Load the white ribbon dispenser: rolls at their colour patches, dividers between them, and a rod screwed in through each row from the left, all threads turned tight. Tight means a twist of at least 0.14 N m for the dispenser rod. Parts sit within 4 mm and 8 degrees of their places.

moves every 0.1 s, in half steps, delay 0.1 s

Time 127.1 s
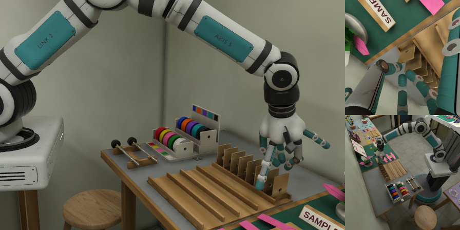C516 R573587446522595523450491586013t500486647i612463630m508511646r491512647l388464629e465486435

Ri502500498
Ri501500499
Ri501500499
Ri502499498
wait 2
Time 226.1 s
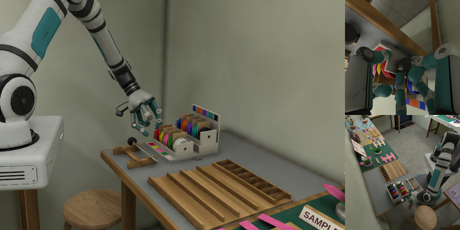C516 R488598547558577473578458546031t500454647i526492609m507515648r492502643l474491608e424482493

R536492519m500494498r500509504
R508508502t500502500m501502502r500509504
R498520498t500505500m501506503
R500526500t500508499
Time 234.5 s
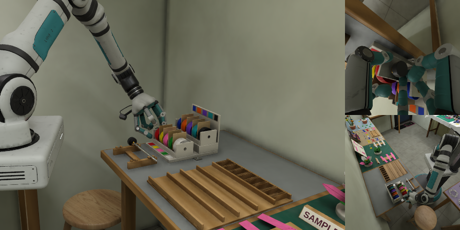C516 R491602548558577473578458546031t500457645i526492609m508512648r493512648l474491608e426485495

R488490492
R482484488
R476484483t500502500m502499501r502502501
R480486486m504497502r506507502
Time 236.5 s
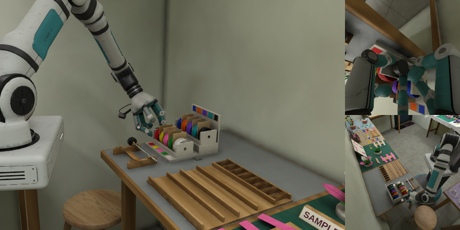C516 R490600548558577473578458546029t500461646i526492609m508513648r492511647l474491608e425484494

R514482506t500504499m495488494r501496498
R543480523t500507499m498486493r502505502
R536492519m501494497r502508504
R508508502m502503502r501508503
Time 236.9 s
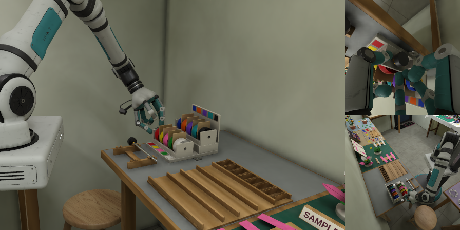C516 R493597549558577473578458546023t500457647i526492609m505505644r491502643l474491608e426484493

R498518498t500505499m501507503
R502526498t500508498m501507503
R508524502t500510498r501501500
R510520504t500513497m500502501
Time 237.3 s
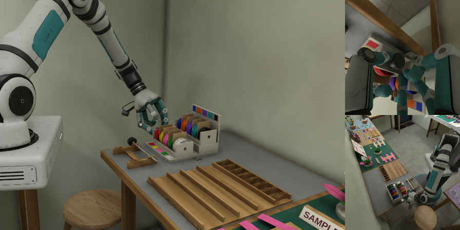C516 R493599550557577472578459546027t500457647i526492609m507507645r492509646l474491608e427486495

R496518496t500515496
R478514486t500516495
R476498485r500499500
R484482490t500501499
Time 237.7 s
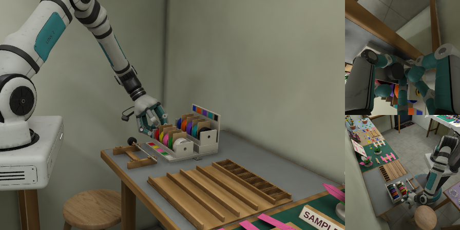C516 R493604549558577472578458546022t500468644i526492609m508510647r493511647l474491608e427487496

R486476492t500490503r499493498
R484474490t500480504m496496498r498488496
R478480486t500482504m495493496r499486495
R480484488t500494501m494490494r499487494
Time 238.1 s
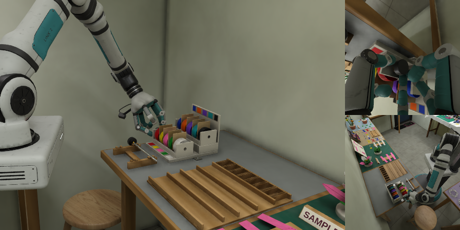C516 R490600548558577473578458546029t500462646i526492609m508513648r493511647l474491608e425484494

R512480506t500504500m495488493r501492496
R543478523t500507499m498486493r501504501
R536492517m501494498r501509504
R508510502m502503502r501510504
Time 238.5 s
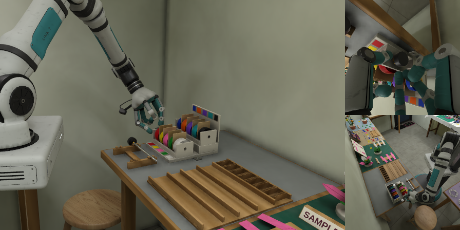C516 R493596549558577473578458546023t500457647i526492609m505505643r492499642l474491608e426484493

R498520498t500505499m501506503
R502526500t500507499m501506503
R508524502t500509499
R510520502t500512498m500503501
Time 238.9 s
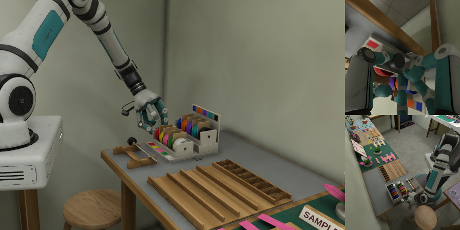C516 R493599550557577472578459546026t500457647i526492609m507506645r492509646l474491608e427486495

R496520494t500514497
R480516486t500515496
R478500486t500511496r501501500
R484484490t500500499
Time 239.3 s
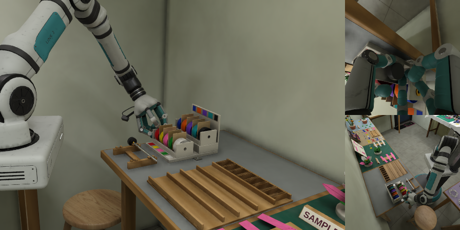C516 R493604549558577472578458546022t500468645i526492609m508510647r493510647l474491608e427487496

Rt500490501m499499500r499495499
R494490496t500483502m497496498r498490497
Rt500484502m495494497r498487496
Rt500495502m493491495r499486494
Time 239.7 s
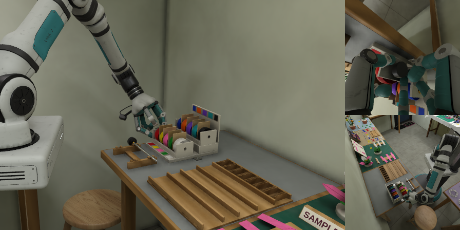C516 R491603548558577473578458546028t500465645i526492609m509513648r494514648l474491608e426485495

Rt500502501m492490494r500485493
R488490492t500505500m493491493r500485493
R482480488
R474480483
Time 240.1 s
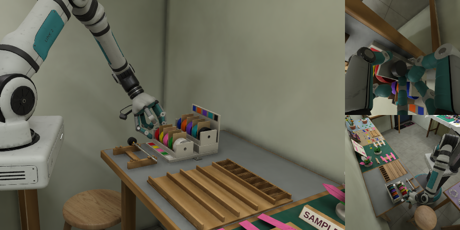C516 R491602548558577473578458547029t500457647i526492609m507510647r492510647l474491608e426485494

R478486484t500501500m503500500r502505501
R512484504m506497500r501515505
R543480523m507494500r501514505
R536492519r500505502
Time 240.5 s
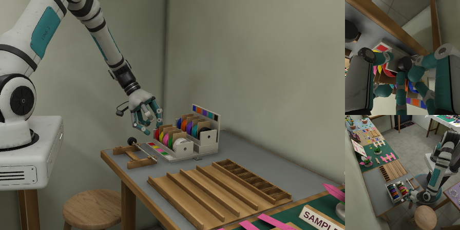C516 R490598547558577473578458546027t500459646i526492609m507511647r493507645l474491608e425482492

R506510504m499500500r500498500
R498520498t500504500m497502500
R502526498t500506500m496502500
R508524502t500509499m498501500
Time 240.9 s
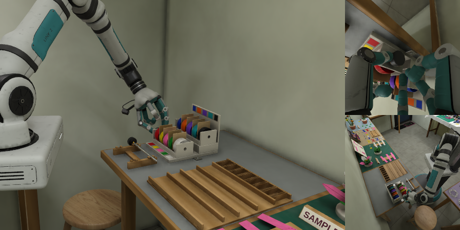C516 R493598550557577472578459546030t500457647i526492609m509509647r493511647l474491608e427485494

R510520504t500512498
R494518494t500514497
R478514486t500515495
R478498486r500499499
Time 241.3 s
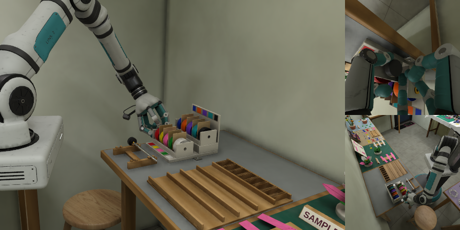C516 R494603550557577472578459546026t500462647i526492609m508510647r493510647l474491608e428487497

R484484490t500500498
R486476490t500489501m498499499r499493497
R484474490t500482502m496497498r498490496
R478480486t500486503m494494495r498487495
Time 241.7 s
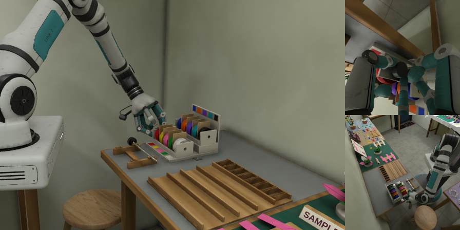C516 R491602548558577473578458546026t500467644i526492609m509513648r494513648l474491608e426485494

R478486488t500496502m494491494r498488495
R498496502t500503501m496488493r500494498
R520506518t500505500m499485493r501504502
R522508516496500510500m501486494r502508504
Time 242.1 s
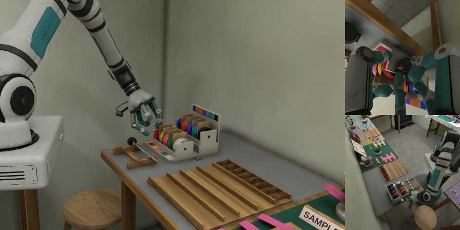C516 R488599547558577473578457546030t500455647i526492609m505514647r491501643l474491608e425483493

R510508504492500520500m505492499r502509503
R506508496487500526500m505500503
R506510494485500530500m504506504
R506512494487498530500m502512506
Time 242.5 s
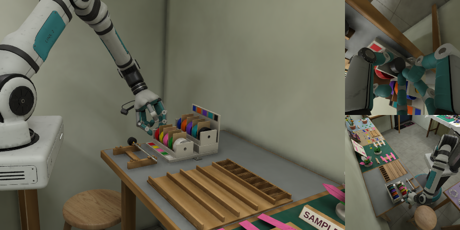C516 R492600550549581468582470548024t500459646i526492609m507503643r493509646l474491608e429487496

R504510494491498524500m500516506
R502504496496500514500m498514504
R500500498498500504500m498501499
Rm499493497
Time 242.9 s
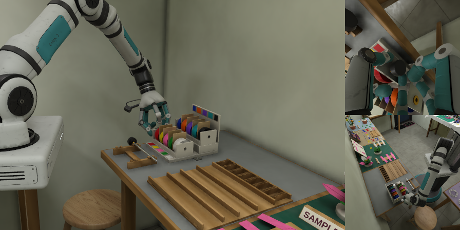C516 R493603549535586463585488551033t500459646i526492609m508518650r493510646l474491608e433490497

hold
Rt500511500m498492498
Rt500510502m494489493r507490493
Rt500510501m493490493
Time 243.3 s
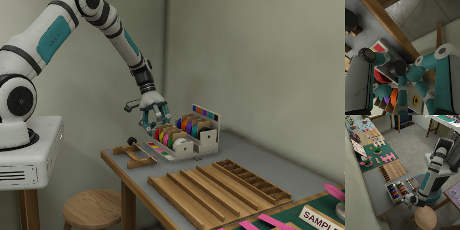C516 R493603549535586462585488551028t500461646i526492609m508511648r493510646l474491608e433491498

Rt500511500m493490493
Rt500514498m492491493
Rt500516497
Rt500519494m492491492
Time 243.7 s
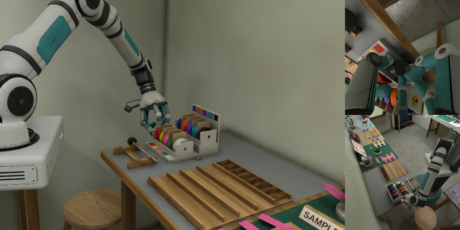C516 R493603549535586462585488551020t500466649i526492609m506508646r493508645l474491608e433491498

Rt500524490
Rt500524489
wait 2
R500494498508500486500
R498494496515500474500
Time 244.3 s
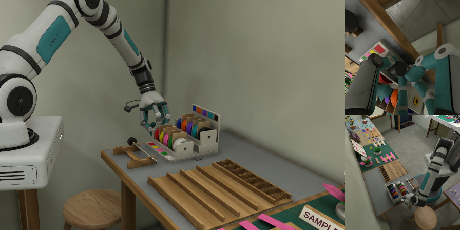C516 R492603549535586463585487550020t500469649i526492609m506509646r493510646l474491608e433491498

R496494496517500470500
R496494498519500468500
R498492498519498468500
R498492496519498468500
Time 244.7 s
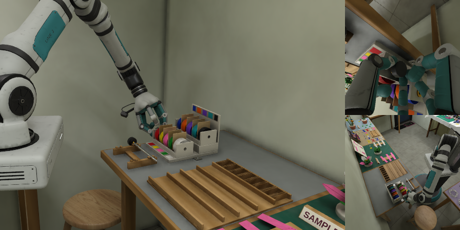C516 R492602548553580473580463547021t500470649i526492609m507510646r494511646l474491608e428486495

R498494496519500468500
R496494498519500468500
R496492498519498468500
R498492498519498468500
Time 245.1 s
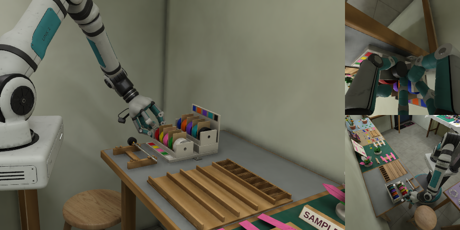C516 R491602548569570482570441541021t500470649i526492609m508511647r495512646l474491608e424483494

R498494498519500466500
R498494498517500468500t500507497
R500494500510498480500t500511495
R504496500506498490500t500516493
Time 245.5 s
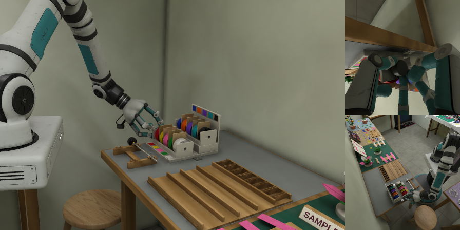C516 R490601547582556490556424533021t500469649i526492609m508511647r495511646l474491608e421484495

Rt500522490r505490494
hold
Rt500506495m500499500r500499500
R504496502t500493497m499499500r500499500
Rt500493496m499498500
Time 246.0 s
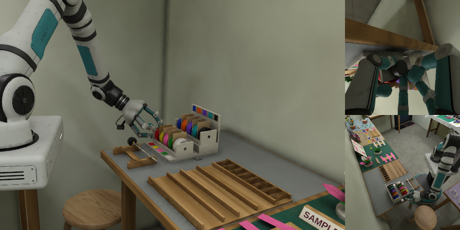C516 R490601547583555491555423533021t500469648i526492609m508511647r495511646l474491608e421484496

Rt500491497r500499499
Rt500486500m499499499
Rt500493503m499500499
Rt500499503r500500501
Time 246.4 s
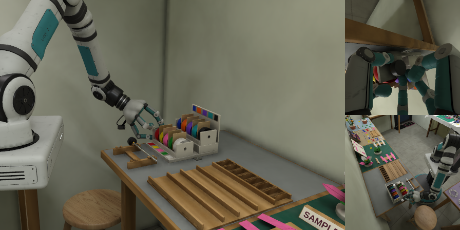C516 R491601548584554491554422532028t500458644i526492609m508509647r494510646l474491608e421484496

Rt500505502
Rt500504500
Rr500499500
hold
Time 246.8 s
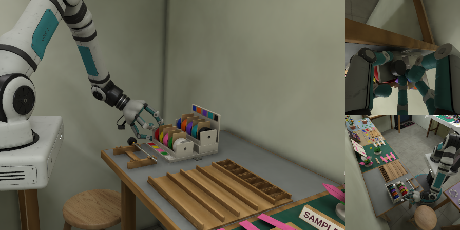C516 R491601548584554492554422532028t500459647i526492609m508510647r493510647l474491608e421484496

hold
R490492498
R480486498500500502500
R464480495498500506500
R452478487496498514500
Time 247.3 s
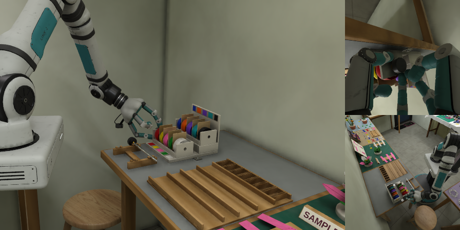C516 R488599548583555491555423532028t500459647i526492609m508510646r493510647l474491608e420483495

R451484473495496524500
R455492461493494532500
R457498457491492534500
R457498457491492536500
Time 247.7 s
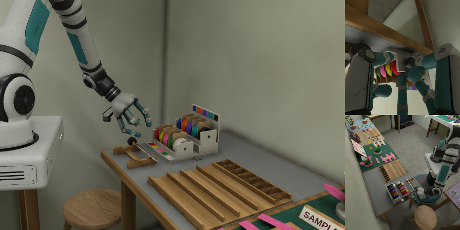C516 R478597542572569491566436538028t500459647i526492609m508510646r493510647l474491608e416476486

R459498457491494536500
R461498459491494534500
R469500467493496528500
R481500478496498520500
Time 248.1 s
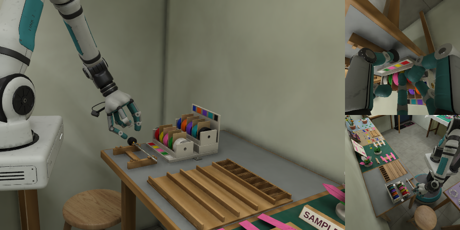C516 R469598534555583490577454545028t500459647i526492609m508510646r493510647l474491608e415469475

R490500488
hold
hold
R500498498500500500500
R500500498
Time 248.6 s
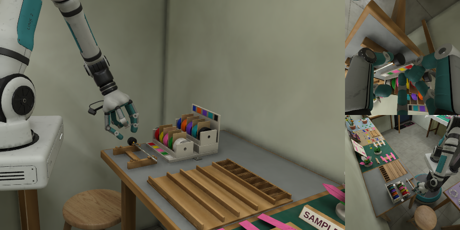C516 R466598531548587489580462547028t500459647i526492609m508510646r493510647l474491608e414468472

R504506498
R508514496
R512522496
R514526494
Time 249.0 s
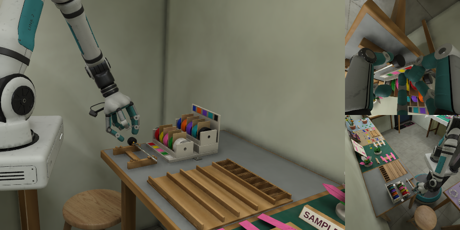C516 R468600531548587489580462547028t500459647i526492609m508510646r493510647l474491608e415469474

R512522496
R510516496
R504508496
R500502498
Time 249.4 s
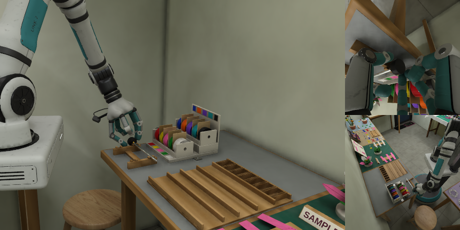C516 R470605530548587488580462547028t500459647i526492609m508510646r493510647l474491608e418471477

hold
hold
R500498498
Rt500511500m492490493r508490493
hold
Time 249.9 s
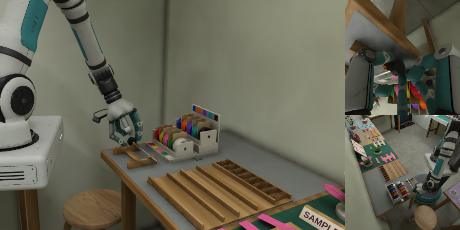C516 R470605530548587489580462547028t500459647i526492609m507509646r493510647l474491608e418471477

Rr508490493
Rt500512498m493493494r507492493
Rt500518496m493493494
Rt500520494r509492492
